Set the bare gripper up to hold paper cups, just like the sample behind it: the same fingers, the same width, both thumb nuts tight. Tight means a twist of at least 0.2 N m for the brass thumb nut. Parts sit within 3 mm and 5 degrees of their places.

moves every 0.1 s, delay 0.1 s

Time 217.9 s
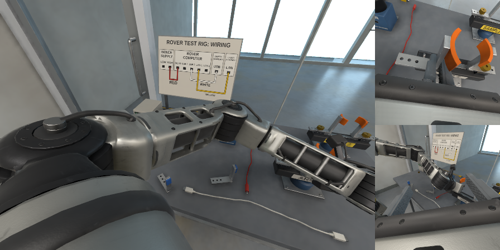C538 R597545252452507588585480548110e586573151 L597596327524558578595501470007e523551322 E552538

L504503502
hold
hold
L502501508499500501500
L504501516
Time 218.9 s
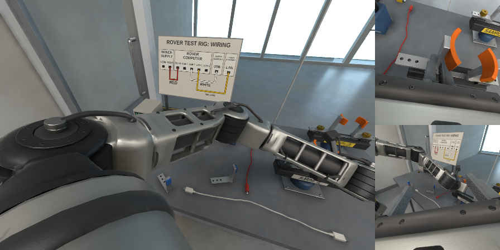C538 R597545252452507588585480548110e586573151 L600599334524558578595501470007e523552321 E552538

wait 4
L501499499
hold
hold
hold
L500501500
L500504500
L500506500
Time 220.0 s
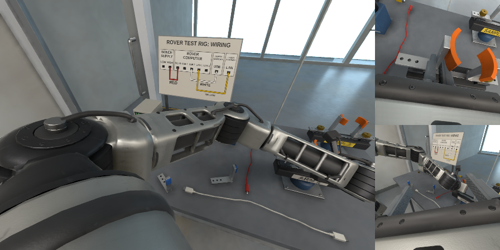C538 R597545252452507588585480548110e586573151 L601599334524558578595500470007e524552321 E552538

L499506500
L500505500
L500505500
L500506500
L500506500
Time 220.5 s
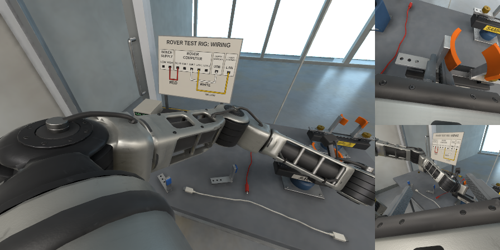C538 R597545252452507588585480548110e586573151 L601602334524558578595501470007e524554320 E552538

L500505500
L500505500
L500504500
hold
hold
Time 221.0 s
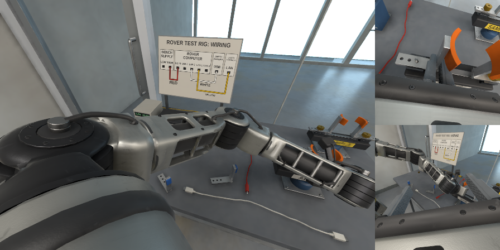C538 R597545252452507588585480548110e586573151 L601604334524557578595501470007e524555320 E552538

L500500500500500500500
hold
hold
hold
L500500500500500500529
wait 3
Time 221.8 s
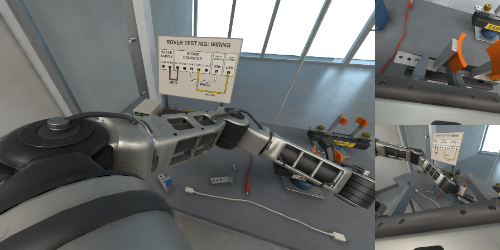C538 R597545252452507588585480548110e586573151 L601604334524557578595501470036e524555320 E552538

hold
L498498492499500500500
L495495482
L493490475
L491487472
L486489477499498498500
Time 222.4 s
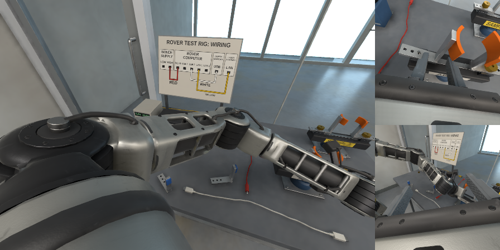C538 R597545252452507588585480548110e586573151 L599602327524558578595500470036e524555319 E552538

L480492486497496496500
L468496501494492492500
L457499514490487488500
L449502524489484485500
L445504528488482484500
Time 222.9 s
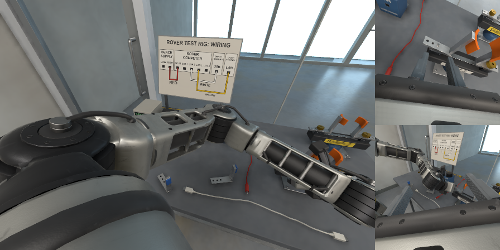C538 R597545251452507588585480548110e586573151 L584598323523562575597486482036e516557327 E552538

L444504529488481485500
L444504529488480485500
L444504529488478485500e439501521
L443505530488477486500
L444505529487476486500
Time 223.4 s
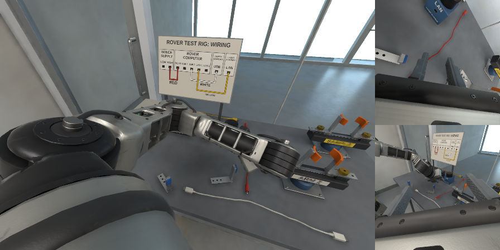C538 R597545251452507588585480548110e586573151 L554600338517573566588458522036e485561343 E552538

L444506528487474486500
L444506528487472487500
L444506528487471488500
L445506528487469489500
L445507528488467490500
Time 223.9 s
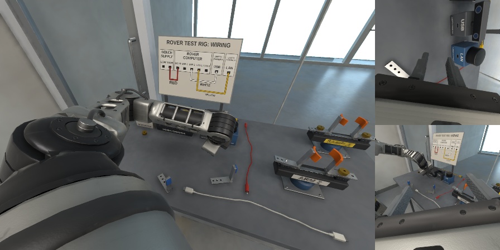C538 R597545251452507588585480548110e586574151 L523603354508585553552451570036e450554345 E552538

L445507529488466490500
L445507529489466490500
L446507529490466491500
L447508529491466491500
L447508529491467491500
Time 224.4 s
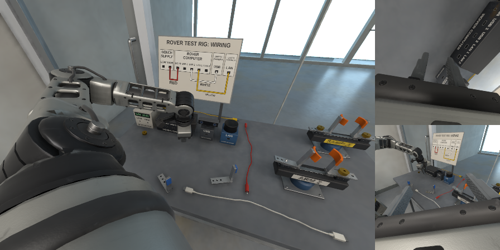C538 R597545251452507588585480548110e586574151 L494607370497594534488466593036e427536339 E552538

L447508530491467492500
L448509530492467492500
L449509530492467493500e494497495
L449509530492467494500
L451509530492467494500
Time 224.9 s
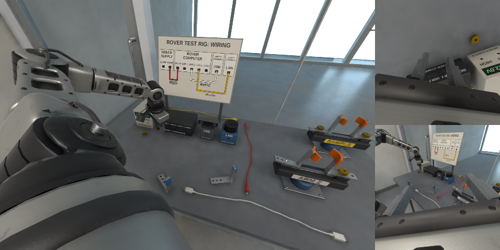C538 R597545251452507588585480548110e586573151 L465612387496599515430487570036e420527333 E552538

L455511527492470496500
L463513522493475497500
L475514515496484499500
L487515508499492500500
L496510503
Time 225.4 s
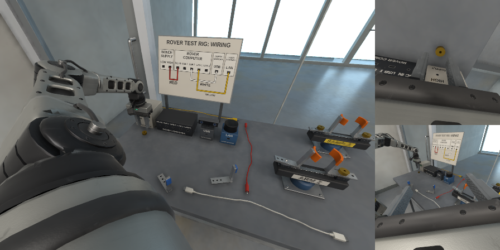C538 R597545251452507588585480548110e586573151 L443618400500600500404500528036e425534337 E552538

hold
L500501500500500501500
hold
hold
L500505500500502500500
